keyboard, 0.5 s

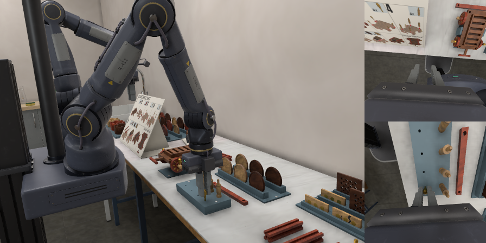R 36 383 827, 0 100 0, 91 0 42, 10. L -237 147 1338, 0 100 0, 42 0 -91, 30. Base. Camera 440, -2 20 98, 100 8 0

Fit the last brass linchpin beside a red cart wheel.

R> a4 r81 w47 x10
